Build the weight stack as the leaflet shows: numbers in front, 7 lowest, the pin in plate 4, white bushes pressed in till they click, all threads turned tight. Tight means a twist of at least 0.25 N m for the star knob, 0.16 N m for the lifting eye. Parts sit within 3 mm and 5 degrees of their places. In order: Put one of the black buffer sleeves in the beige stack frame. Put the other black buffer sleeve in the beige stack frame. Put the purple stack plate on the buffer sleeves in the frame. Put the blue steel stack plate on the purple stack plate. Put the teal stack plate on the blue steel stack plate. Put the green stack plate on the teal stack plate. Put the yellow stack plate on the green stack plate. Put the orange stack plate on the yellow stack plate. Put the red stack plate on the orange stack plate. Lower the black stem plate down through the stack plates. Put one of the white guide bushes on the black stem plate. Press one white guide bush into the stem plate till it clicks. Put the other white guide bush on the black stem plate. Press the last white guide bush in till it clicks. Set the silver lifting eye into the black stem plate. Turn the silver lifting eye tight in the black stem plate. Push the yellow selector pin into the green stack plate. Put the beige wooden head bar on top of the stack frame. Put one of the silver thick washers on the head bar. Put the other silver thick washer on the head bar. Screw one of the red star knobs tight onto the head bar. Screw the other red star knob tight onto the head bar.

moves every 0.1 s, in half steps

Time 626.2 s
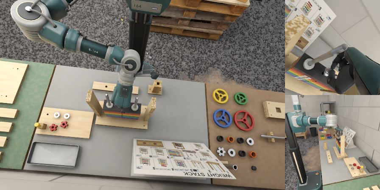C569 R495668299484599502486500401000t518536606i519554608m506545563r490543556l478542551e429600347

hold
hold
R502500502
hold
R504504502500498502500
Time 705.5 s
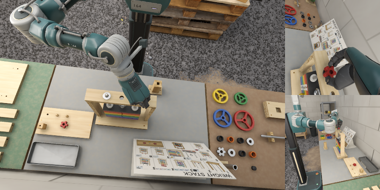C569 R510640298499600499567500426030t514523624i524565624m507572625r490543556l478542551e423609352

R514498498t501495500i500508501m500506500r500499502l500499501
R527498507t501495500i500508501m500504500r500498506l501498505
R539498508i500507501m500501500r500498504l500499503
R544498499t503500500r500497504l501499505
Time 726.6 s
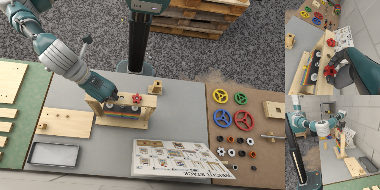C569 R480641302499600501588501452025t514527624i524564624m506569625r490543556l478542551e406607371

R502502502498572500500t503526491m500483493
R502502502500534500500i498491498m500481493
R502500502500510500500t504526491i498491497
hold
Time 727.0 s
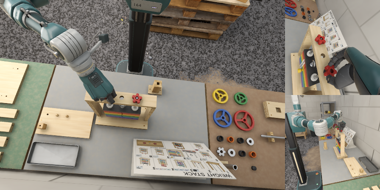C569 R480641302500600500567500426024t513527624i524563625m506569625r490543556l478542551e404606373

hold
Rt504525491m500482493
R504496502t502512497i499496499m500491497
R506492499498500500500t500499500i500500501m500499500
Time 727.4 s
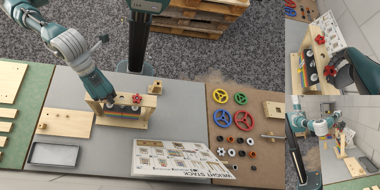C569 R480641302500600500567500426024t514527624i524564624m505569625r490543556l478542551e404606373

R510492497i500501500m500501500
R509494495t500499500i500502500m500502500
R509494495i500503500m500503500
R512496497t500500499i500504500m500504500
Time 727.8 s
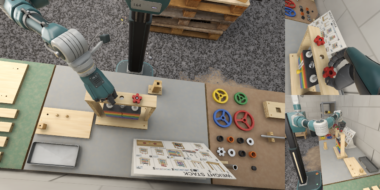C569 R481640301500600499567500426033t514520625i524566625m505570625r490543556l478542551e405606372

R523496503t500496499i500509500m500507500r500498503l500500502
R535496508t501497499i500508500m501505500r500498506l501498505
R542496501t504500500i500506501r500498506l500499503
R541498489t505503500r500500502l501498505e517494474
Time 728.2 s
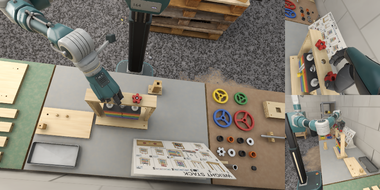C569 R486640301500600499567499426048t512512624i524575625m506577626r490540561l478540555e407606369

R529500475t504506500i500502500r500500502
R516500466t503508500r500500502
R498500464t501508500r500499503l500500502
R482500468t498508500r500500502
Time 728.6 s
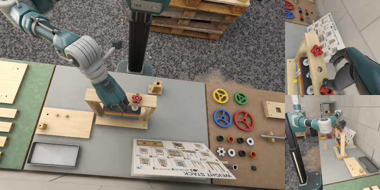C569 R489640295500600499567500426045t519516624i524576625m506577626r490540564l479539558e411605363

R470500479r500500502
R463500494t495503499
R463500512t494499499
R471502527t495495500
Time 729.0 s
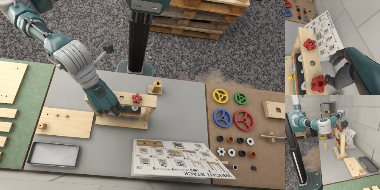C569 R483640292500600499567499426036t518526623i524576625m506577626r490540566l478539559e409605366

R484502538t496492501
R497504543t497488502
R515504543t501486502
R528504537t504487502
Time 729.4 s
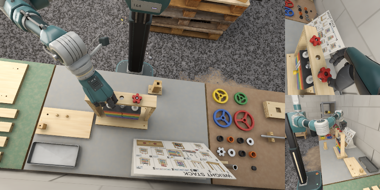C569 R480640299500600498567499426041t508520623i524576625m506577626r490540566l478539559e405605371

R541504522t507491501
R545504505t508494501
R541504489t509499501e521498471
R530504477t508503501e519498474
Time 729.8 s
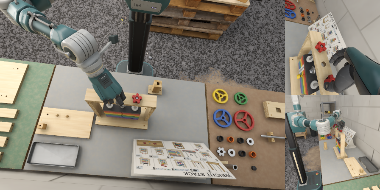C569 R488640300499600499567500426054t514507624i524576625m506577626r490540566l478539559e408605367

R515502468t505507500e518500478
R498502464t502510500e511500487
R483500470t498511500e502498498
R469500479t495510500e493504509
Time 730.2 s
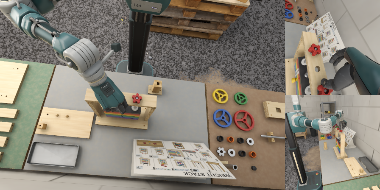C569 R488640293500600500567500426046t523515625i524576625m506577626r490540566l478539559e411605363

R461500494t493506500
R459500511t491501500
R469500528t491496500
R482500538500500502500t492492500
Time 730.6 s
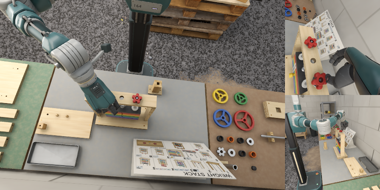C569 R481640293500600499567499426032t516529623i524576625m506577626r490540566l478539559e407605368

R499502544t495487501
R513504545t499484501
R530504535t504485502
R540504520t507489501
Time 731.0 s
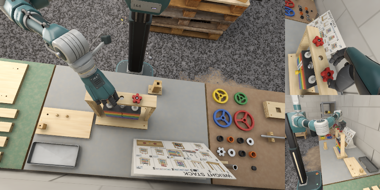C569 R482640300499600499566500425044t507517623i524576625m506577626r490540566l478539559e405605371

R545504503t509493501
R539504490t510498501
R528504477t509503501
R515504468t507507501
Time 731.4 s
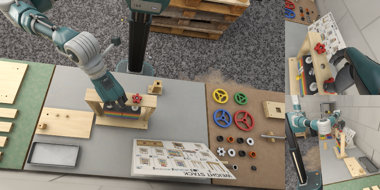C569 R489640298499600499567500426056t516505624i524576625m506577626r490540566l478539559e410605365

R498504466t504511500
R482504468t499513500e500500500
R468504480t496512500e491498511
R459502495t493508500e482500522
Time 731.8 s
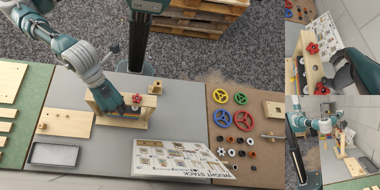C569 R488641292499600500567500425045t525516624i524576625m506577626r490540566l478539559e411605363

R461502512t491502500
R467502528t489496500
R482502540t491491501
R499502546t494487501
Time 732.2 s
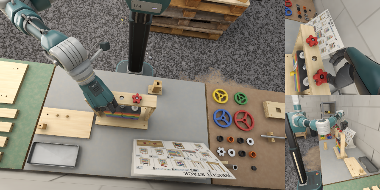C569 R480641294499600499566500425032t515530623i524576625m506577626r490540566l478539559e406605370

R517504542t499485502
R532504535t504486502
R542504517t506490502
R545506503t509493501
